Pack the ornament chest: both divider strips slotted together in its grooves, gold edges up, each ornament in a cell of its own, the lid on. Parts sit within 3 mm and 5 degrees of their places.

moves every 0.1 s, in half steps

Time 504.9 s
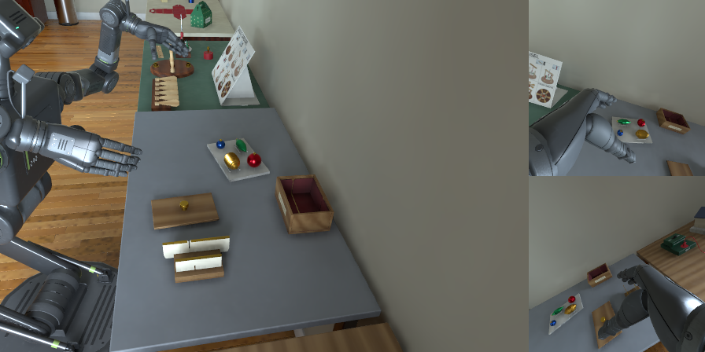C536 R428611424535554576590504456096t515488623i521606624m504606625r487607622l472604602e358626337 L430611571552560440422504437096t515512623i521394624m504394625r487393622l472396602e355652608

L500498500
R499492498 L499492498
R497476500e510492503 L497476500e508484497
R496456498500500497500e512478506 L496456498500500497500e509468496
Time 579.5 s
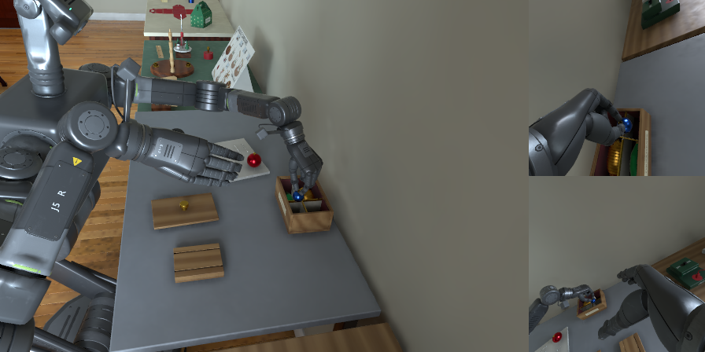C536 R480597401532554578591504459096t515488623i521606624m504606625r487607622l472604602e418618316 L536664463499600501431499573000t515464623i517444624m507456567r490458559l479459554e466630535

L506502491499504498500
L500500500
hold
Lt502497499i500503499
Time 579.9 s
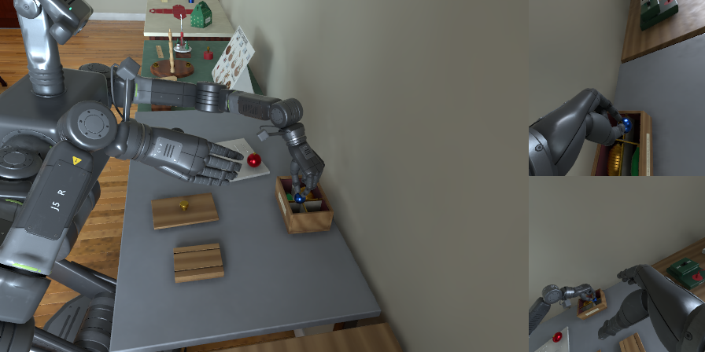C536 R480596401532554578591504459096t515488623i521606624m504606625r487607622l472604602e418618316 L537664461500600500433500574000t515464623i517444624m507456567r490458559l479459554e467630533

hold
hold
hold
hold
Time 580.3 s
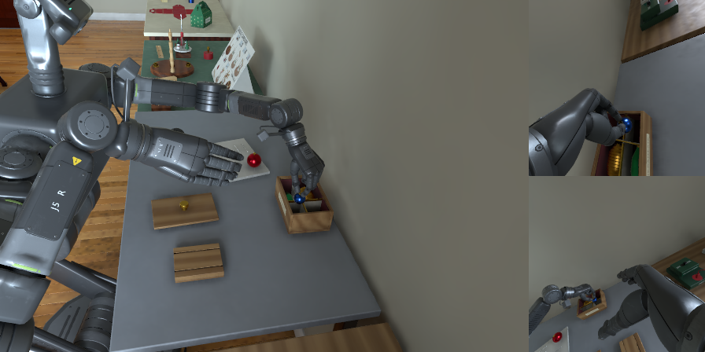C536 R480596401532554578591504459096t515488623i521606624m504606625r487607622l472604602e418618316 L537664461500600500433500574000t517464623i516444624m507456567r490458559l479459554e467630533

L496496505
L495496506t499497500
hold
hold
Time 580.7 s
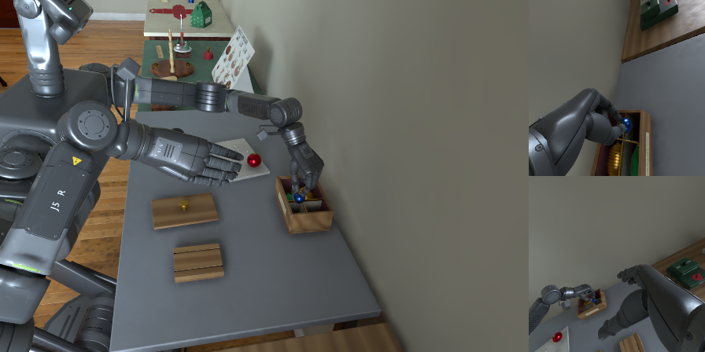C536 R480596401532554578591504459096t515488623i521606624m504606625r487607622l472604602e418618316 L537664462500600500432500574000t516465624i516444624m507456567r490458559l479459554e467630533

hold
L497508502
L497520502e498506504
L497536502e496512505
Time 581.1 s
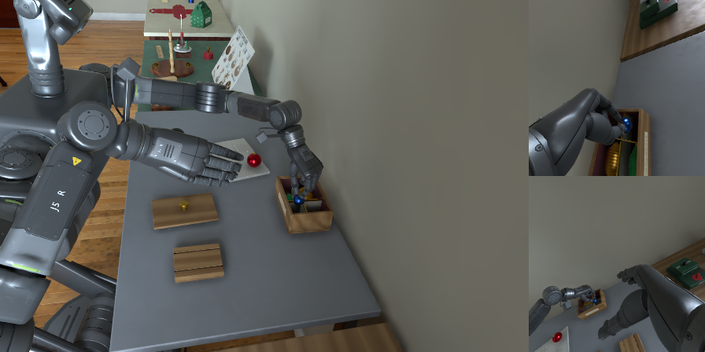C536 R480596401532554578591504459096t515488623i521606624m504606625r487607622l472604602e418618316 L537666462500600500433500574000t516464624i516444624m507456567r490458559l479459554e466631534

L497546502
L497554502
L497554502
L498548501
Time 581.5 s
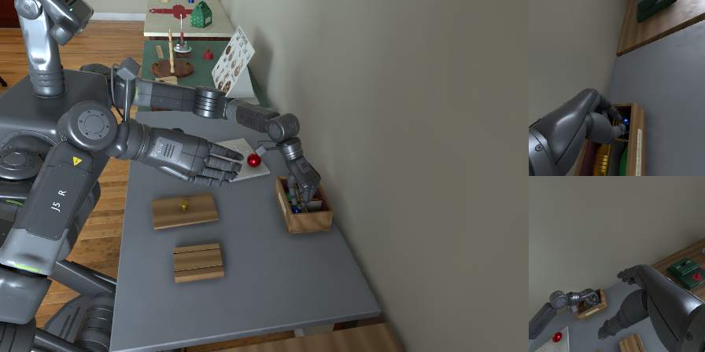C536 R480596401532554578591504459096t515488623i521606624m504606625r487607622l472604602e419618316 L536677462500600500433500574000t516464624i516444624m507456567r490458559l479459554e465636534

L498542501
L498528501
L498516501
L498506501
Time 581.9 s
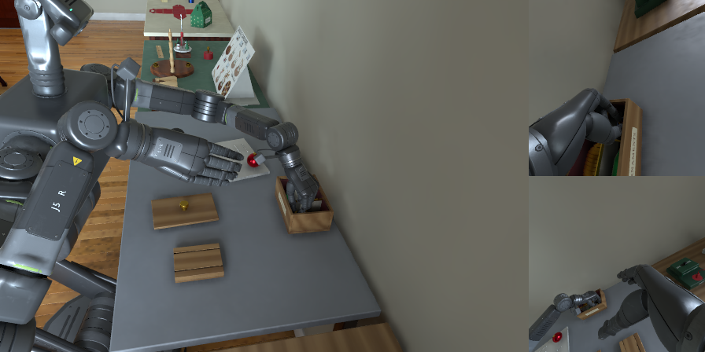C536 R480596401532554578591504459096t515488623i521606624m504606625r487607622l472604602e418618316 L536683462500600500432500574000t515464624i516444624m507456567r490458559l479459554e464639534

Li500502500
Lt501498499r500500501
Lm500500501
Lt501498499i501503499
